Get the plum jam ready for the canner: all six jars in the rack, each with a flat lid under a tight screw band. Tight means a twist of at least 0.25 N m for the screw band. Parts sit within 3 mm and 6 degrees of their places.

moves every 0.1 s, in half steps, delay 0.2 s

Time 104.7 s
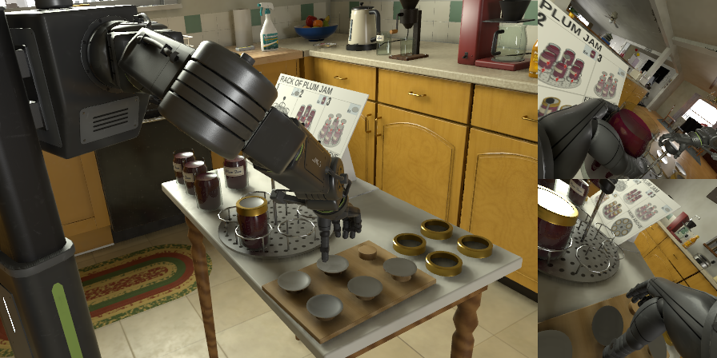C523 R522613441500600500544500590076t513495605i518584606m503584606r489584603l476584588e484524367 L484587533517518403402500483053t512496604i517431605m503430605r489427602l477426591e386551572

hold
R498518499
R498538499 L497498501
R498554499
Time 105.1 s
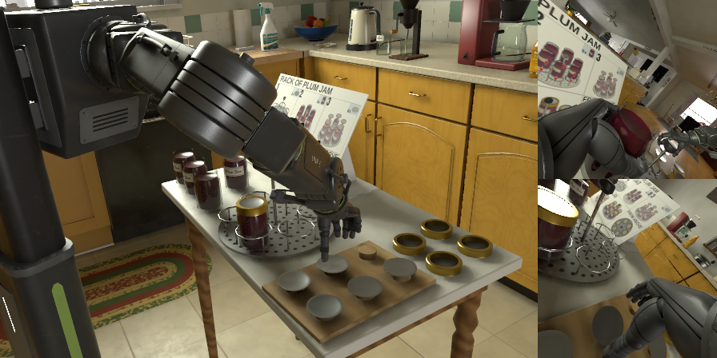C523 R522613441500600500544500590076t513495605i518584606m503584606r489584603l476584588e484524367 L484586533516518403401500483053t512496604i517431605m503430605r489427602l476426591e386550572

R498556499
R498548499501502498500e520528515
R496538498e522512514
Re520504513
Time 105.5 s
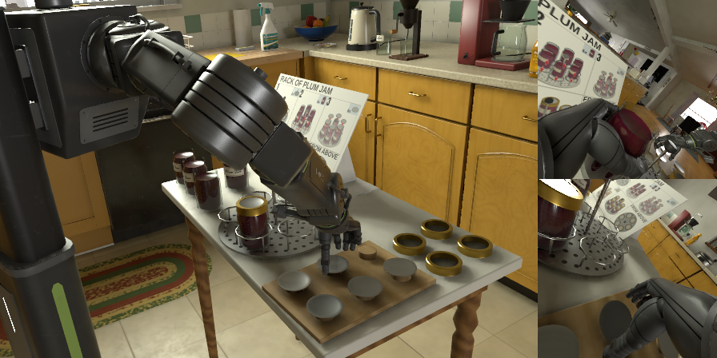C523 R522621441500600500544500590076t513495605i518584606m503584606r489584603l476584588e487528369 L484587533516518403401500483053t512496604i517431605m503430605r489427602l476426591e386551572

R496512500500500500500
hold
hold
hold
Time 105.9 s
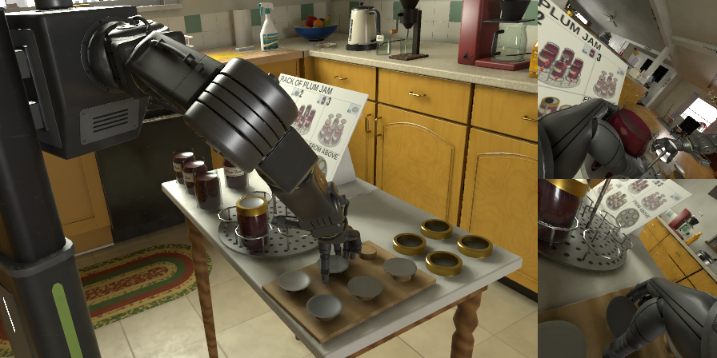C523 R522625441501600500545500589076t513495605i518584606m503584606r489584603l476584588e490530371 L484587533516518403401500483053t512496604i517431605m503430605r489427602l476426591e386551572

hold
Rt500503500i500498500m500498500r500498500l500498501
Rt500508500i500492500m500493500r500493500l500493503
Rt500512500i500489500m500489500r500489500l500490504
Rt500511500i500490500m500489500r500489500l500490502
Rt500503500i500501500m500497500r500495500l500495501
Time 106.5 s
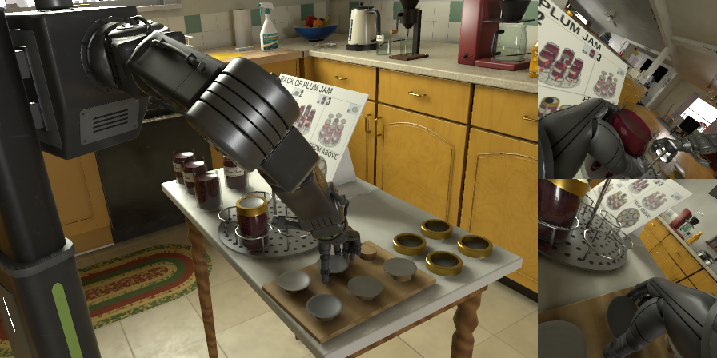C523 R522625441500600500545500590070t513498605i518580606m503581606r489581603l476581589e490530371 L484587533516518403401500483053t512496604i517431605m503430605r489427602l476426591e386551572

Rt500502500i500499500r500496500l500497500
Rt500501500
Rt500502500m500500499r500497500l500498500
Rt500502500
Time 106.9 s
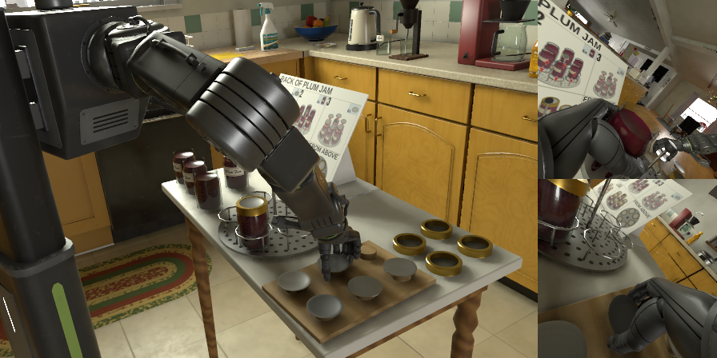C523 R522625441500600500545500590055t513506605i518575606m503574606r489571603l477572592e490530371 L484587533516518403401500483053t512496604i517431605m503430605r489427602l476426591e386551572

Rm500499500
Rt500502500i500498500
Rr500499500
Rt500502500m500499500
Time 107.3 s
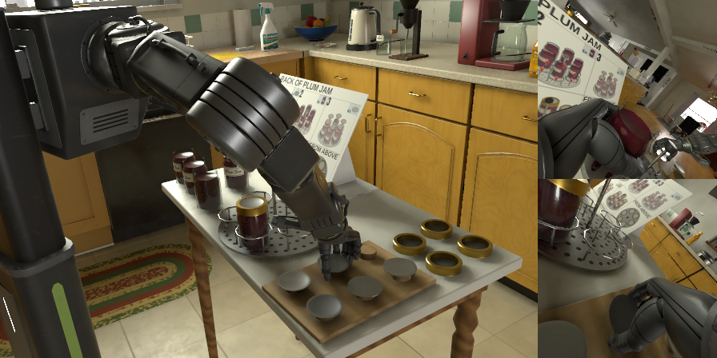C523 R522625441500600500545500590054t513507605i518573606m503573605r489569603l477570592e490530371 L484587533516518403401500483053t512496604i517431605m503430605r489427602l476426591e386551572

R496494498l500499500
R496482498
R497468501t500503500i500498500
R498456505
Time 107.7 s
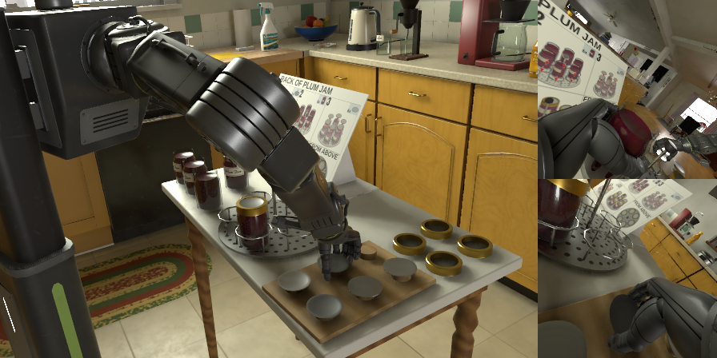C523 R522625441500600500545500590053t513507605i518573605m503573605r489568603l477570592e490529371 L484587533516518403401500483053t512496604i517431605m503430605r489427602l476426591e386551572

R497450516
R497436540e502484501
R495420570e508496506
R492408602e527504518
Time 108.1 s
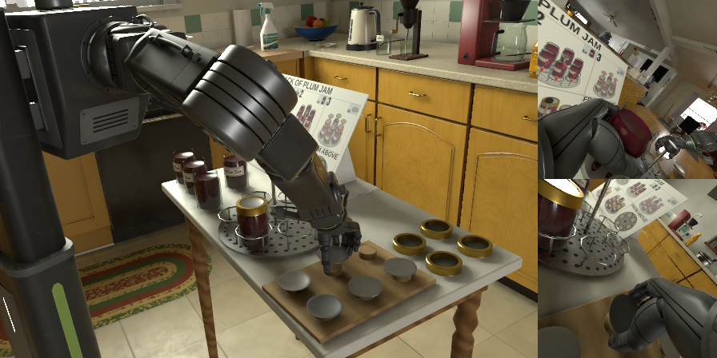C523 R522620442500600500545500590052t513508605i518573605m503572605r489568603l477569592e489526370 L484587533516517403401500483053t512496604i517431605m503430605r489427602l476426591e386551572

R486402627e557502540
R476404643
R471406651
R462410656
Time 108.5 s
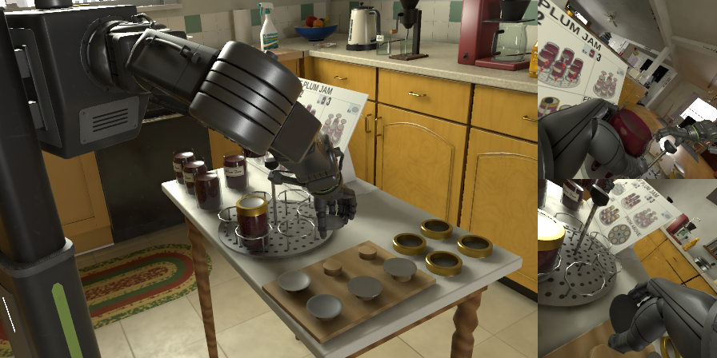C523 R521607455500600500545500589052t513508605i518573605m503572605r489568603l477569592e492525372 L484587533516518403401500483053t512496604i517431605m503430605r489427602l476426591e386551572

R457412656
R449414655
R441416653e598466659 Lt503456490m501514496r500508500l502507501
R431418651502498501500e584456671 Le499504497
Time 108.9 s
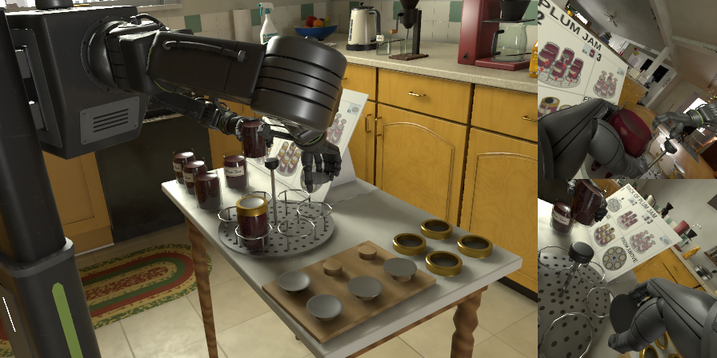C523 R516593479500600500545500589052t513508605i518573605m503572605r489568603l477569592e508525387 L484587533516518403401500483053t512496604i517431605m503430605r489427602l476426591e386551572

R424420648e567450680
R419420644e547446687
R412420640e527438687
R405420637e506432690
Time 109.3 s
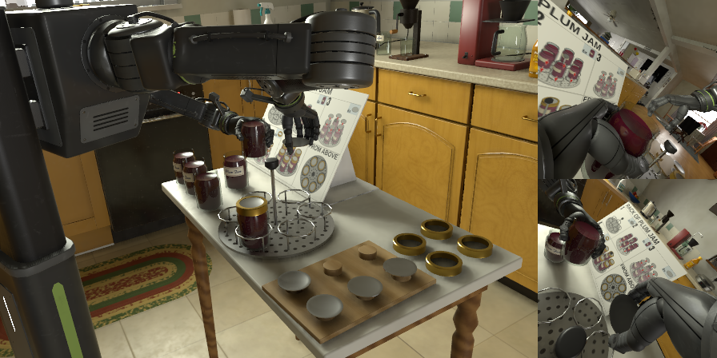C523 R507581502500600500544500590052t513508605i518573605m503572605r489568603l477569592e521519412 L484587533516518403401500483053t514496604i517431605m503430605r488428602l476426591e386551572

R399422630
R405430611
R417442590
R443462556
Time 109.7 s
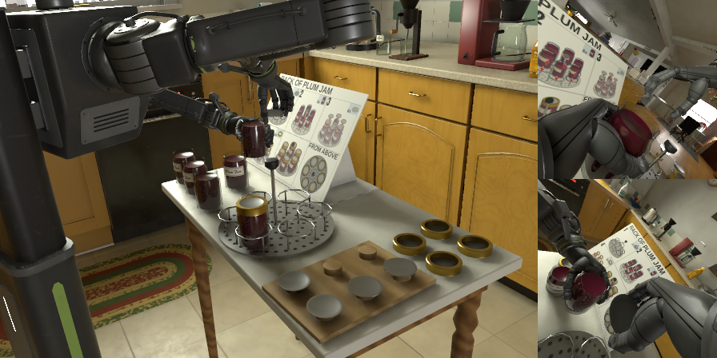C523 R494569524500600500544500590052t513508605i518573605m503572605r489568603l477569592e524509440 L484587533516517403401500483053t514496604i517431605m503430605r488428602l476426591e386551572

R467478529 Lt500456490l503506501
hold
hold
Rt501502500i499497500m500499500r500499500
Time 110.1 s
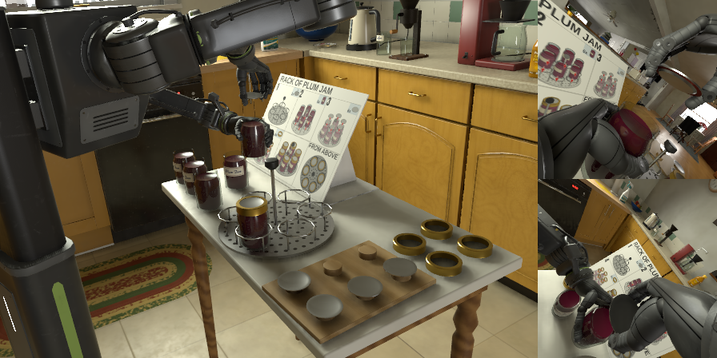C523 R483562535500600500544500590052t513508605i518573605m503572605r489568603l477569592e521504456 L484587534516517403401500483053t514496604i517431605m503430605r488428602l476426591e386551572

hold
hold
hold
R499500497
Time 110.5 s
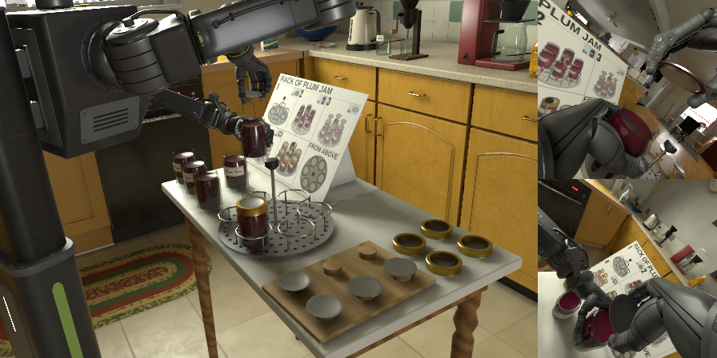C523 R483561536500600500544500590052t513508605i517573605m503572605r489567603l477569592e520504456 L484587533516517403401500483053t513496604i517431605m503430605r488427602l477426591e386551572

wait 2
R498518499 L500498500501500498500
R497538501 L500498500502500496500
R497552503e499522517 L500498500502500495500
R497552503498500499500e498520519 L500498500
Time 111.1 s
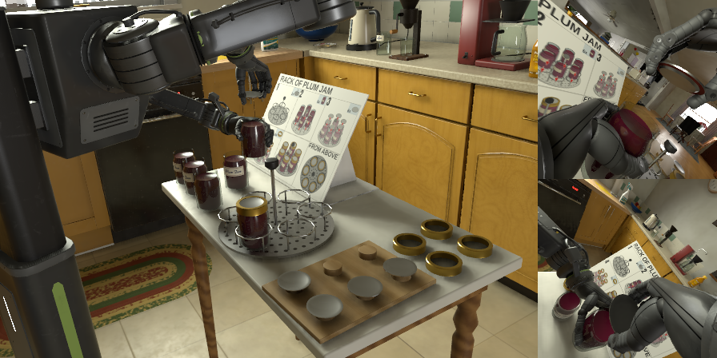C523 R483562536500600501544500590052t513508605i517572605m503572605r489567603l477569592e520504456 L484587533516517403401500483053t513496604i517431605m503430605r488427602l477426591e386551572

R497546501
R498536499 Lt499456490i501524496l502506501
R499522497
hold
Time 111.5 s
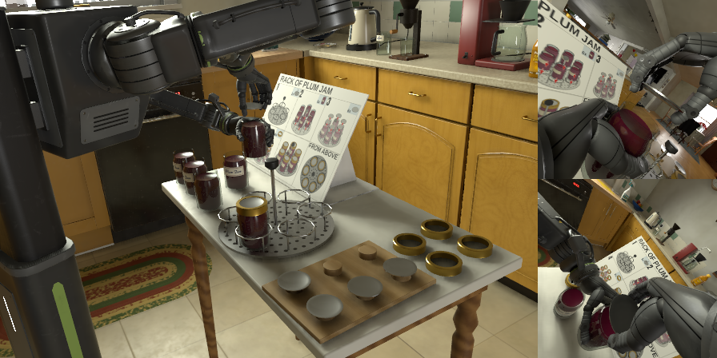C523 R483570536500600500544500590052t513508605i517572605m503572605r489567603l477569592e520508459 L484587534517518403401503483053t513496604i517431605m503430605r488427602l477426591e386552572

hold
Rt499503500i501498500
hold
hold
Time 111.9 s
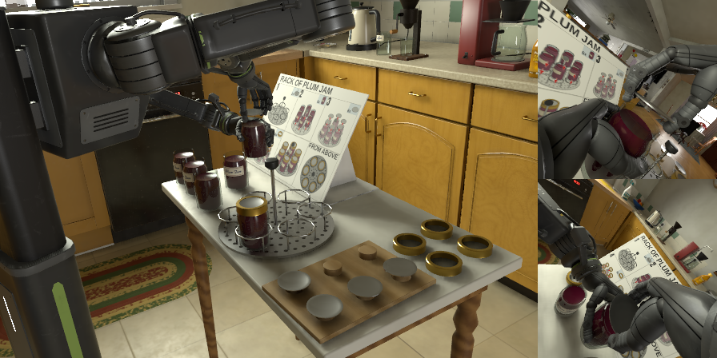C523 R483573536500600499544500590052t513508605i517572605m503572605r489567603l477569592e520509459 L484587534517518403401503483053t512496604i518431605m503430605r489427602l477426591e386552572

hold
hold
L499494497
hold
hold
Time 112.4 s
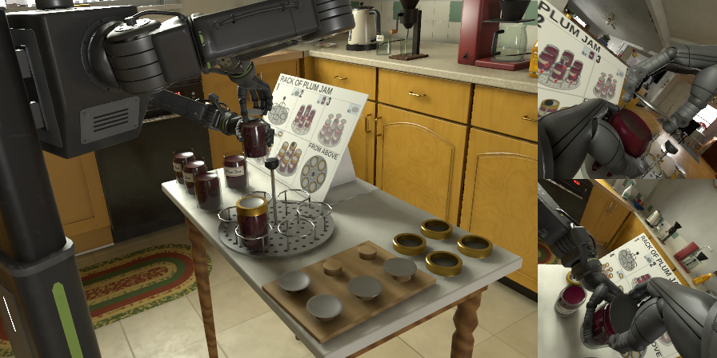C523 R483573536500600499544500590051t512508605i518572605m503572605r489567603l477569592e520509459 L484587534517518403401503483053t512496604i518431605m503430605r489427602l477426591e386552572

hold
Lt502456490i499524496l501507501
hold
Rt501502500i499498500
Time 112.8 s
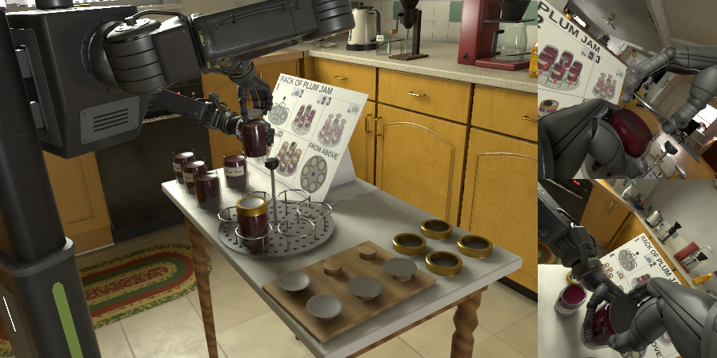C523 R483573536500600499544500590051t512508605i518572605m503572605r489567603l477569592e520509459 L484586534517518403401503483053t512496604i518431605m503430605r489427602l477426591e386552572

hold
R498500499t500501500i500499500
R497500501502500501500t500499500i501501500m500501500r500501500l500501500
R497502501i501502500m500502500r500502500l500502500
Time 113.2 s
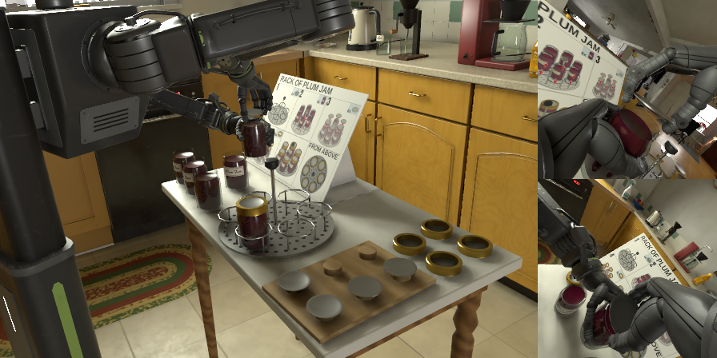C523 R483573536500600499544500590052t513508605i517572605m503572605r489567603l477569592e520509459 L484586534517518403401503483053t513496604i517431605m503430605r489427602l476426591e386552572

R497504501t500498500i500502500m500503500r500503500l500503500
R498506499t500497500i500503500m500503500r500503500
R498510499t500494500i500505500m500506500r500507500l500504500
Rt500492500i500506500m500507500r500512500l501508498
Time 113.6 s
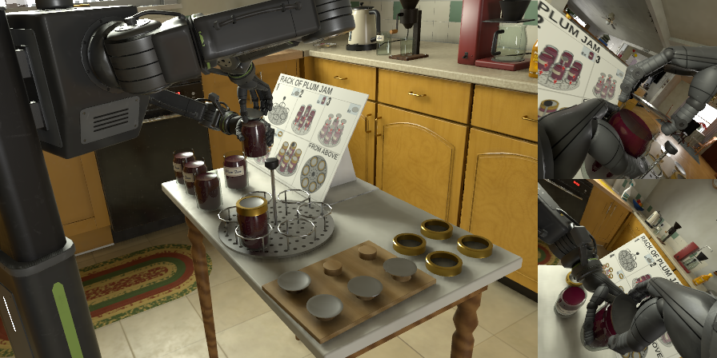C523 R483574537500600500544500590055t512506605i518575605m503574605r489569603l476572592e521510459 L484586534517518403401503483053t513496604i517431605m503430605r489427602l476426591e386552572

R498506499
Ri499502500l500506498
hold
hold
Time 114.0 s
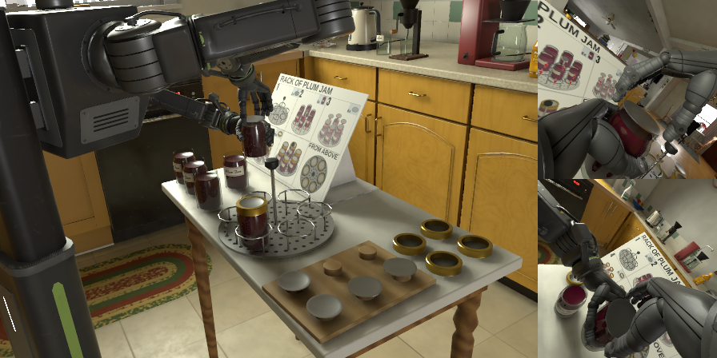C523 R483575537500600500544500590070t512498605i518581605m503581605r489581603l477579590e521511459 L484586534517518403401503483053t513496604i517431605m503430605r489427602l476426591e386552572

R497480497t500497500i500503500m500503500r500503499l500503499
R500464496t500495500i500505500m500505500r500505500l500504498
R510460487
R525470474
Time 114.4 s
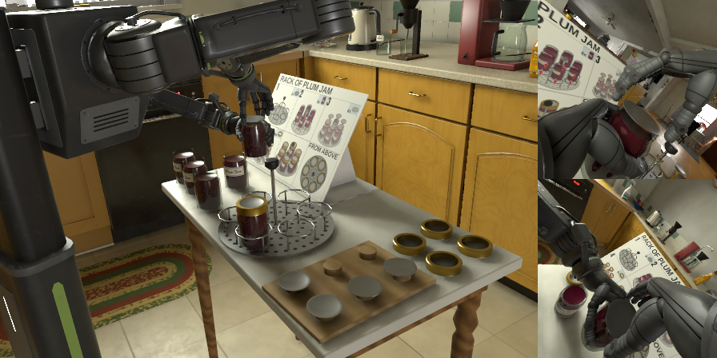C523 R483574537500600500544500590075t512496605i518583605m503583605r489583602l476583588e521511459 L484586534517518403401503483053t513496604i517431605m503430605r489427602l476426591e386552572

R556490448500498500500
R583508421500494500500e524512375
R607524396500488500500e518518340
R619532384500484500500
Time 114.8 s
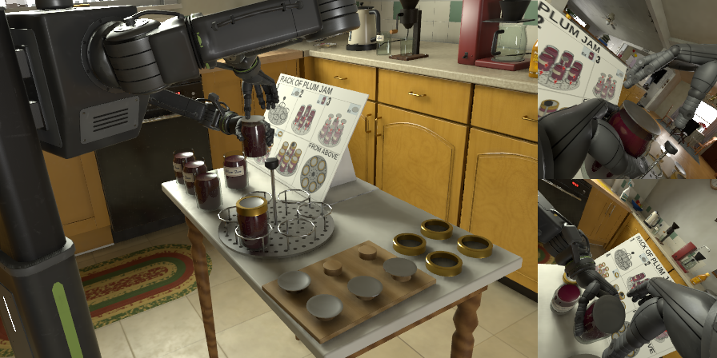C523 R488570533500600500544500590081t512493604i518586605m503586605r489587603l476585587e522509454 L484586534517518403401503483053t513496604i517431605m503430605r488427602l476426591e386552572

R624538378501480498500
R626542378501476498500
R626546378499474497500
R626550378498474499500
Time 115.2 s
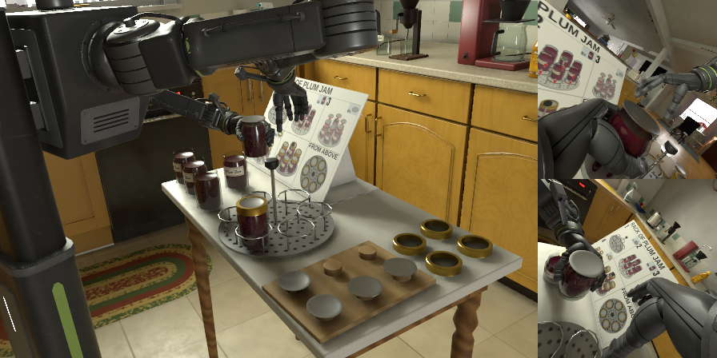C523 R507575516500600500535500594081t512493604i518586605m503586605r489587603l476586587e524513428 L484586533517518403401503483053t513496604i517431605m503430605r488427602l476426591e386552572

R623554379499472497500
R623556379501472498500 Lr501508499l501508501
R622560381501472498500
R622564381501472498500
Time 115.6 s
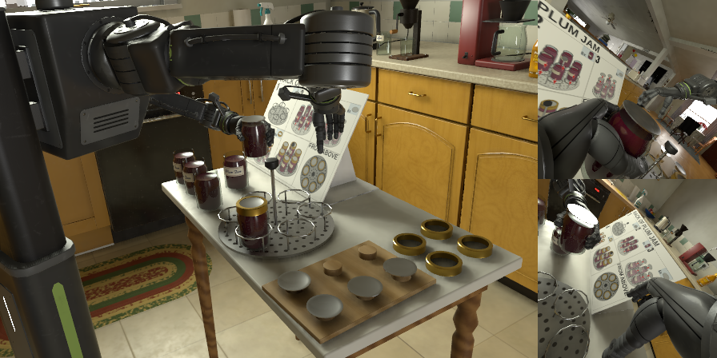C523 R526583497499600500521500598081t512493604i518586605m503586605r489587603l476586587e519519404 L484586533517518403401503483053t513496604i517431605m503430605r489427602l476426591e386552572

R621568383501472498500
R618574386502474496500
R612586390502476496500
R602598398500480496500
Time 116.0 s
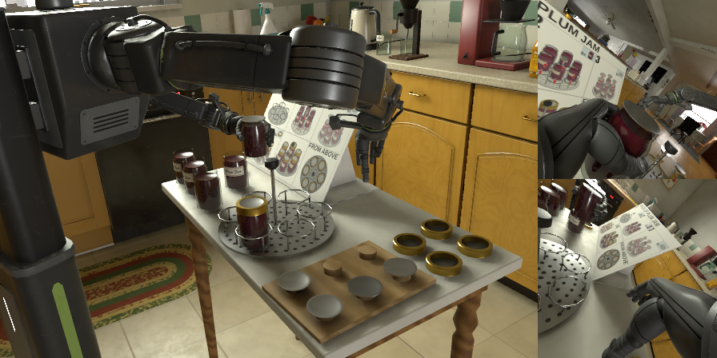C523 R545594479499600500507500600081t512493604i518586605m503586605r489587603l476586587e514523395 L484586533517518403401503483053t513496604i517431605m503430605r489428602l476426591e386552572

R578600423500484496500
R551594448500488496500
R525568474
hold
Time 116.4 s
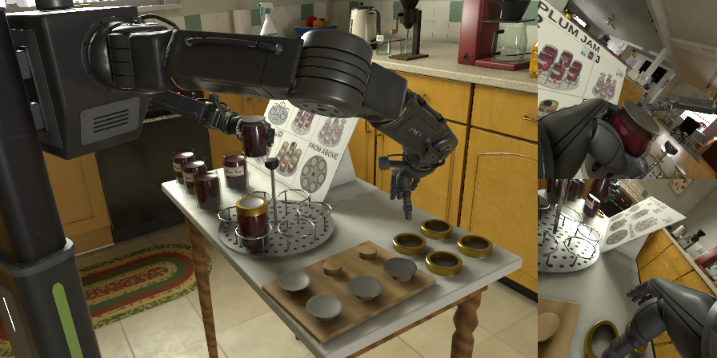C523 R561608465499600500496500600081t512493604i518586605m503586605r489587603l476586587e516526399 L485586533517518403401503483053t513496604i517431605m503430605r489428602l476426591e386552572

hold
hold
R498500499
hold
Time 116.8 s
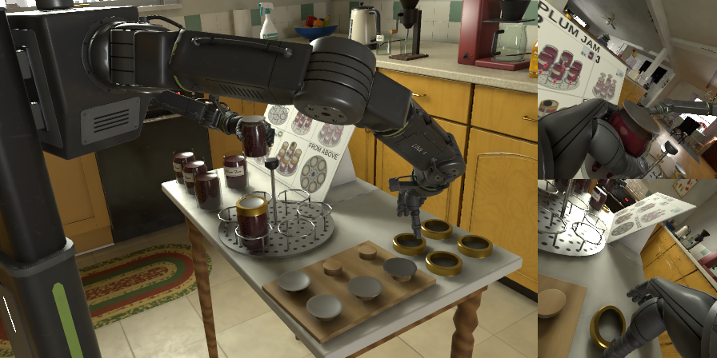C523 R563615462500600500494500600081t512493604i518586605m503586605r489587603l476586587e518529404 L484586533517518403401503483053t513496604i517431605m503430605r489428602l476426591e386552572

Lm500514497l503508501
R497500501
R495516502
R494534504499500502500e505526519
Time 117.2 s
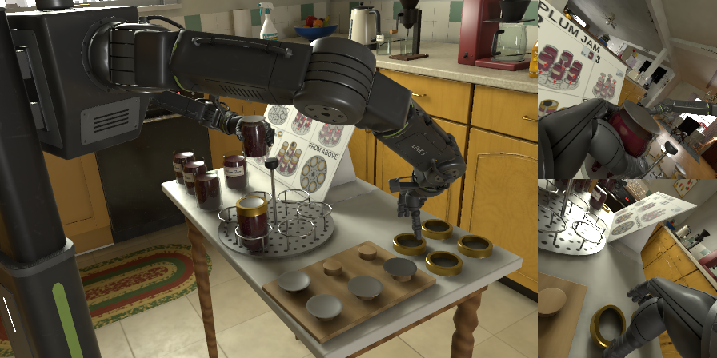C523 R563616462501600500494500600081t512493604i518586605m503586605r489587603l476586587e518529404 L485586533517518403401503483053t513496604i517431605m503430605r489428602l477426591e386552572

R494548504e505538524
R495554502e504542526
R496548500e503538523
R496538498e501532518
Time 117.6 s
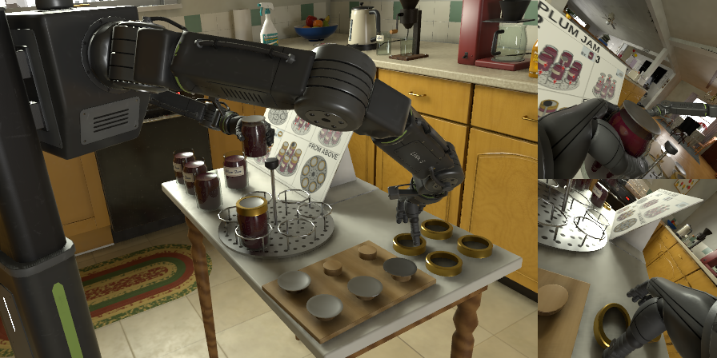C523 R563621463500600500494500600081t512493604i518586605m503586605r489587603l476586587e519532406 L484586533517518403401503483053t513496604i517431605m503430605r489428602l477426591e386552572

hold
R496510498
hold
hold
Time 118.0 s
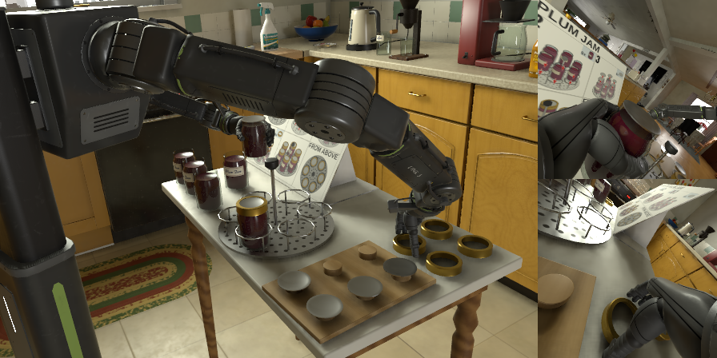C523 R563627463499600500494500600081t512493604i518586605m503586605r489587603l476586587e519537408 L485586533517518403401503483053t513496604i517431605m503430605r489428602l477426591e386552572

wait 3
R497496501
hold
hold
R497496501
hold
Lt500456490l501508502
hold
hold
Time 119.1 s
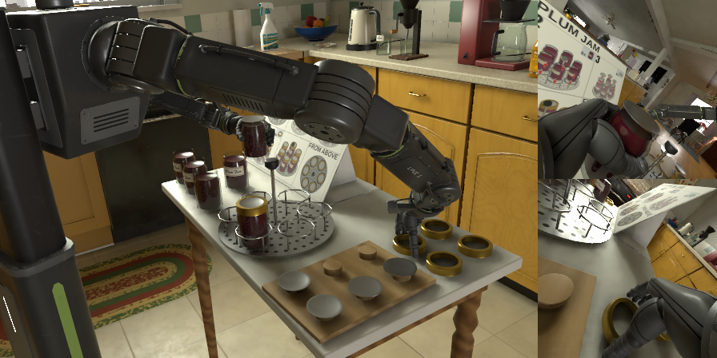C523 R563627463500600500494500600081t512493604i518586605m503586605r489587603l476586587e519537409 L485586533517518403401503483053t513496604i517431605m503430605r489428602l477426591e386552572

Rt500506500i500496500m500495500r500496500l500496502 Ll502507501
hold
Rt500505500i500496500m500495500
Rt500504500i500496500m500495500r500496500l500497501
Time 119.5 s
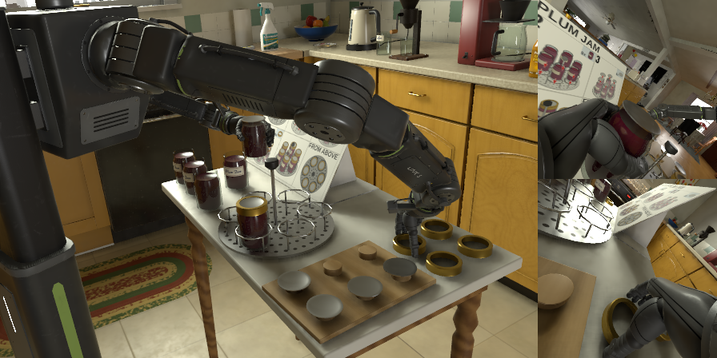C523 R563627463500600500494500600075t512496605i517583606m503583605r489584603l476583588e519537409 L485586533517518403401503483053t513496604i517431605m503430605r489427602l476426591e386552572

Rt500505500i500495500m500495500
Rt500505500m500495500r500496500l500498501
Rt500502500i500496500m500499500r500496500l500495502
Rt500499500i500496500r500496500l500489502
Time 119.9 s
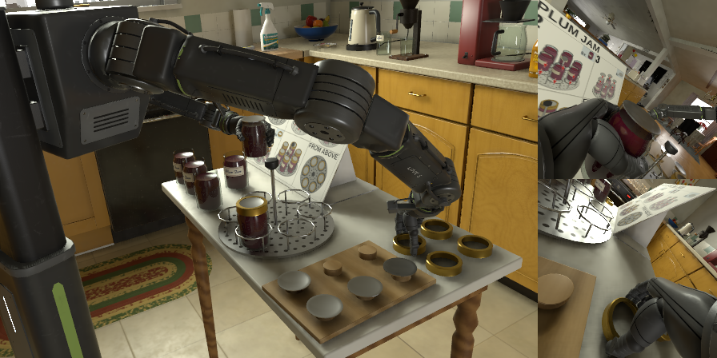C523 R563627463500600500494500600064t513501604i517578605m503578605r489580603l477580590e519537409 L485586533517518403401503483053t513496604i517431605m503430605r489427602l476426591e386552572

Rt500504500i500499500r500494500l500495501
Rt500512501i500497501m500497500
Rt501520500i500494501m500495500
Rt501520499i500490500
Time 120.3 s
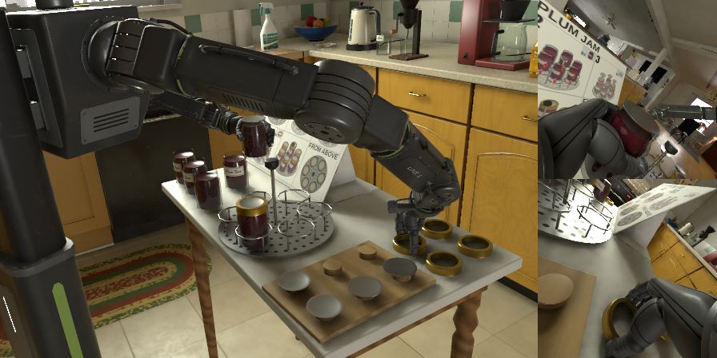C523 R563627463500600500494500600063t513501604i517576605m503578605r489574603l477572592e519537409 L485586533517518403401503483053t513496604i517431605m503430605r489427602l476426591e386552572

Rm500493500r501498500
hold
hold
R496478500t500518499
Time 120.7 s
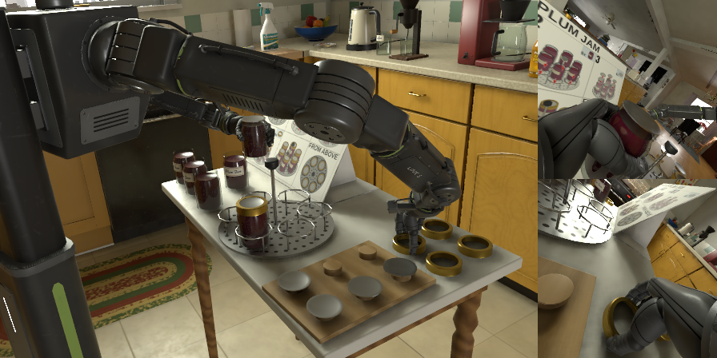C523 R563627463500600500494500600060t513504605i518576605m503578605r489574603l476573591e519537409 L485586533517518403401503483053t513496604i517431605m503430605r489427602l476426591e386552572

R495458502
R489432506501496498500
R480414515501488498500
R458394536503474499500
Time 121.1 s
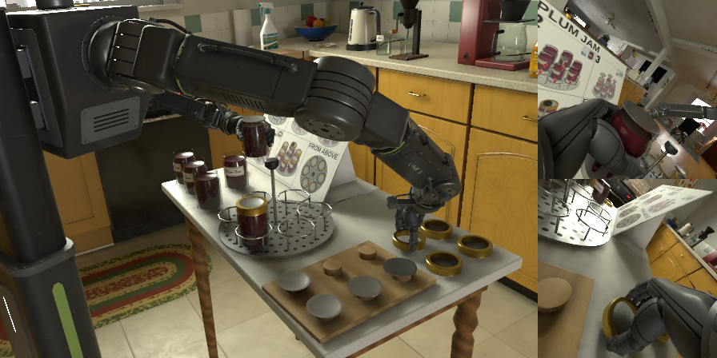C523 R563624463500600500494500600060t513504605i518576605m503578606r490574603l476573591e518536407 L485586533517518403401503483053t513496604i517431605m503430605r489427602l476426591e386552572

R436378557503460499500
R413372578503444497500
R397376590506432496500
R386386600506422496500
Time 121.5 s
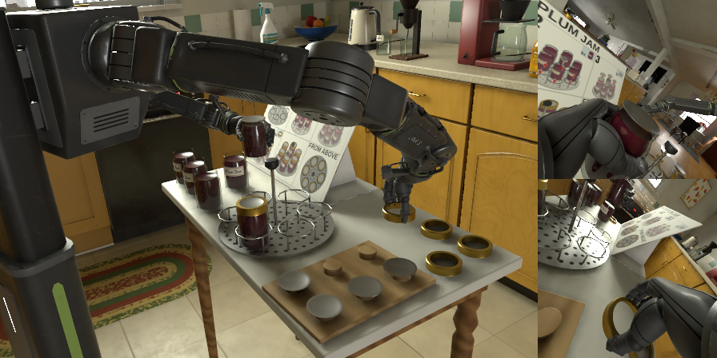C523 R557608469501600501480499598060t513504605i518576605m503578606r490574603l476573591e517529402 L485586533517518403401503483053t513496604i517431605m503430605r489427602l476426591e386552572

R379394606507416499500
R376402612507410499500
R373410615509408500500
R370416616509406500500e538494613
